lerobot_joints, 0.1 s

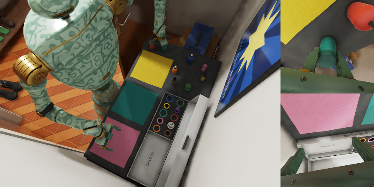R joints -7 21 -13 115 45 -88 24, 379 -218 162, 44 18 -88, -38 92 -1, 110. L joints 12 79 -86 97 24 -35 140, 149 529 48, 13 21 -97, -84 54 0, 37. Torso joints 575. Base. Camera 635 -207 1299, -27 24 -93, 75 66 -5
{"right_j1.pos": -6.6, "right_j2.pos": 21.0, "right_j3.pos": -13.1, "right_j4.pos": 115.2, "right_j5.pos": 45.4, "right_j6.pos": -88.0, "right_j7.pos": 23.7, "right_grip.pos": 100, "left_j1.pos": 12.3, "left_j2.pos": 79.5, "left_j3.pos": -85.8, "left_j4.pos": 96.7, "left_j5.pos": 24.4, "left_j6.pos": -35.0, "left_j7.pos": 139.8, "left_grip.pos": 34, "t1.pos": 574.8, "forward.pos": 0.0, "left.pos": 0.0, "turn_left.pos": 0.0}

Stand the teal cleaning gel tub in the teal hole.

{"right_j1.pos": -6.6, "right_j2.pos": 21.0, "right_j3.pos": -13.1, "right_j4.pos": 115.2, "right_j5.pos": 45.4, "right_j6.pos": -87.9, "right_j7.pos": 23.7, "right_grip.pos": 100, "left_j1.pos": 12.3, "left_j2.pos": 80.2, "left_j3.pos": -85.7, "left_j4.pos": 97.6, "left_j5.pos": 24.6, "left_j6.pos": -35.3, "left_j7.pos": 139.8, "left_grip.pos": 30, "t1.pos": 574.8, "forward.pos": 0.0, "left.pos": 0.0, "turn_left.pos": 0.0}
